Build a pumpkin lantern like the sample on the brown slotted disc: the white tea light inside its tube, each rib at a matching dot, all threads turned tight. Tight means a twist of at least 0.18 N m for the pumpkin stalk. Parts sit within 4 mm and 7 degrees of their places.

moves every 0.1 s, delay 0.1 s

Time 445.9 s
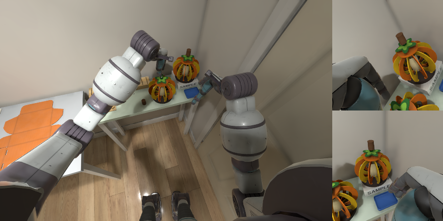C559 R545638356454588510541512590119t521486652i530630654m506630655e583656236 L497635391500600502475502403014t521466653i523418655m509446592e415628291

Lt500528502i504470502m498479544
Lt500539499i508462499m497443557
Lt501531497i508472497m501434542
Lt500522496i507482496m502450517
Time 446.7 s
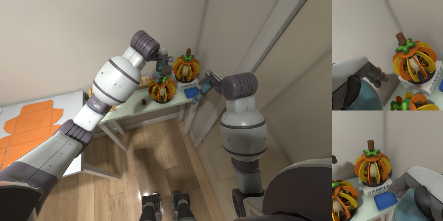C559 R545638356454588510541512590119t521486652i530630654m506630655e583656236 L497635391500600502475502403119t521514652i533371654m509372654e415628291

L496505498500495500500t500496501i500505500m500509500
L490512495500488500500t500493501i500507500m500512500
L482522490500481500500t500491501i500507499m500511500
L476528486500475500500t500489500m500511500
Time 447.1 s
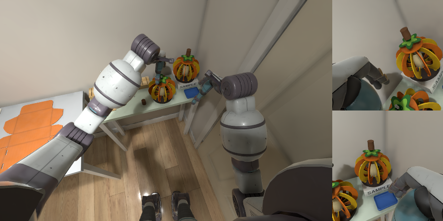C559 R545638356454588510541512590119t521486652i530630654m506630655e583656236 L495638389500600502486502401107t521509653i533380656m509381654e415630289

L473533483500471501500t500489500i501506499m500511500
L473534481499469501500t500489500i500508500m500511500
L473533480499469501500t500489500i500510500m500511500e508518474
L472532479499469501500t500489500i500511500m500511500
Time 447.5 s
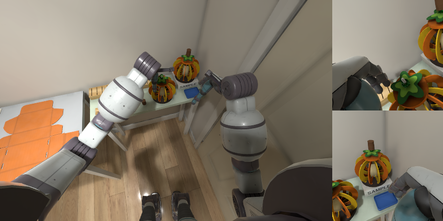C559 R546638356454588510541512590119t521486652i530630654m506630655e583656236 L484651382500600501527501404083t521495653i534389655m509395654e417639278

L472532480500470501500t500489500i500511500m500511500
L472532480500470501500t500489500i500511500m500511500
L475529483499472501500t500490500i500511500m500505500
L478526487499476501500t500490500i500511500m500505500e511509487
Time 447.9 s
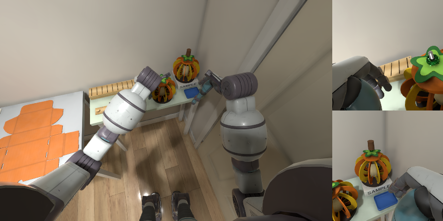C559 R546638356454588510541512590119t521486652i530630654m506630655e583656236 L472664374501600501565500424056t521482653i533403655m509409654e421646266

L485522492499483501500t500491500i500505500m500503500
L492519496499491501500t500498500i500505500
L497512498500496501500t500497500
Lt501500500i500502500
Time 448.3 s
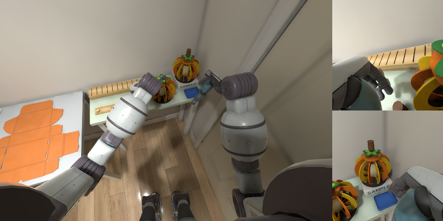C559 R546638356454588510541512590119t521486652i530630654m506630655e583656236 L467673371500600500579500439041t521474653i534411655m509412654e425649261

Lt500501500i500501500
Lt500498500
Lt500497500i500502500m500501500
L502503504t500498500i500501500
L506507508499500500500i500499500m501500500
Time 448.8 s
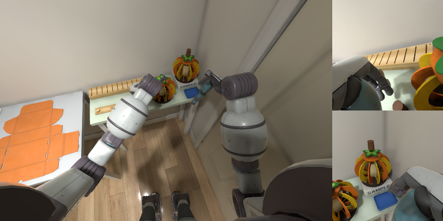C559 R545638356454588510541512590119t521486652i530630654m506630655e583656236 L466674371500600500580501440039t521472653i533413655m509412654e425649261

L506510507i500499500
L503511503
L500513500
L500512500
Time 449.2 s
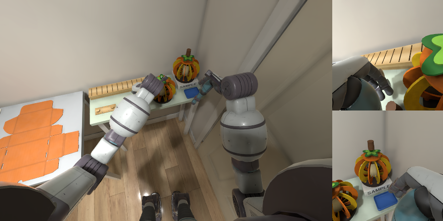C559 R545638356454588510541512590119t521486652i530630654m506630655e583656235 L468677373500600499580500440038t522471653i534413655m510413654e428649262

L500509500
L500506500
hold
L500501500
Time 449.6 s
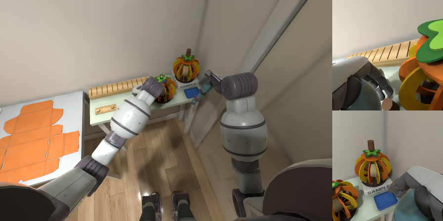C559 R545638356454588510541512590119t521486652i530630654m506630655e583656236 L468681373500600499580500440038t522471653i534413655m510412654e428649261

Li500501500
Lt500496500i500505500m499504500
Lt500495500
Li500506500m500505500
Lt500496500i500506500m500504500
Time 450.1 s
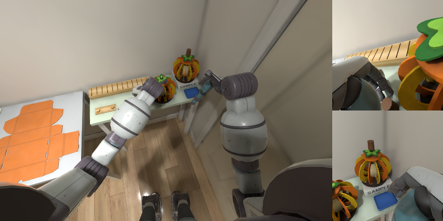C559 R546638356454588510541512590119t521486652i530630654m506630655e583656236 L468682373500600500580500440032t522469653i534416655m509415654e428650261

Lt500496500i500506500m500504500
Li500506500m500505500
Lt500496500i500506500m500504500
Lt500501500i500501500m500504500
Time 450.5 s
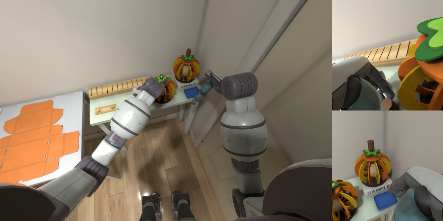C559 R545638356454588510541512590119t521486652i530630654m506630655e583656236 L468681373500600500580500440022t522464653i534423655m509420654e428650261

Lm500505500
hold
Lt500493499i500505499m500501500
Lt501486497i499508498m500502498
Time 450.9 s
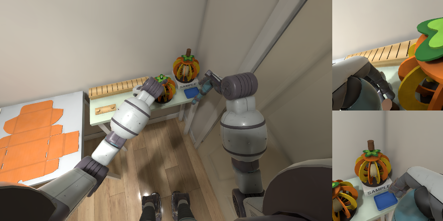C559 R545638356454588510541512590119t521486652i530630654m506630655e583656236 L468681373500600500580500440021t522466653i534424655m509425655e428650261

hold
Lt501486497i499507498m500504498
L500498500i499508498m499505498
L500496500
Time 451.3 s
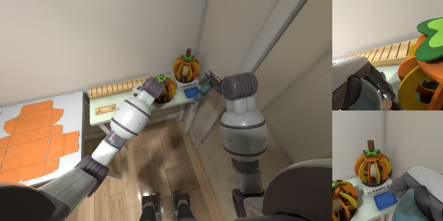C559 R545638356454588510541512590119t521486652i530630654m506630655e583656236 L468681373500600500580500440018t521463653i534425655m509424654e428650261

L500492500t502488497i498508497
L500489500m500505498e497497504
L500489500
L500491500
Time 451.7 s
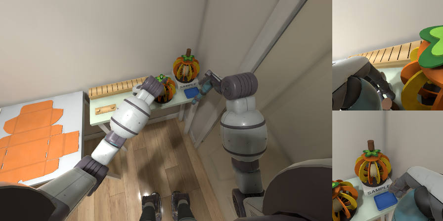C559 R545638356454588510541512590119t521486652i530630654m506630655e583656236 L468679373500600500580500440017t521463653i534425655m508424654e428649262

L501496500
hold
L500499500
hold
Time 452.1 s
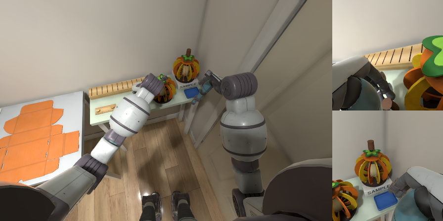C559 R545638356454588510541512590119t521486652i530630654m506630655e583656236 L468676373500600500580500440017t521463653i534425655m509424654e427649263

hold
L501492501500501500500
L503481502500503500500
L509467505500506500500
L516458508500509500500e500490522
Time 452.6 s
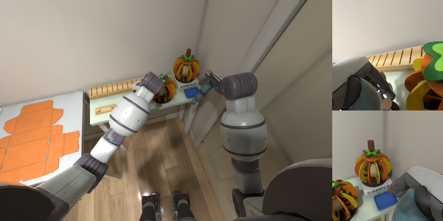C559 R545638356454588510541512590119t521486652i530630654m506630655e583656236 L469672374500600500579500438017t521463653i534425655m509424654e427648264

L523451513500511500500e504487530
L526451515499511500500e508485533
L528452515499511500500e512484534
L528452515500511500500e513483534
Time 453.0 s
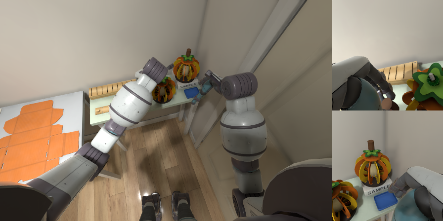C559 R545638356454588510541512590119t521486652i530630654m506630655e583656236 L477654378499600500569500428017t521463653i534425655m509424654e429643275

L530458516500511499500t503488496i498509497e516483532
L531465518500510499500
L529474519500508500500
L525484517500507500500
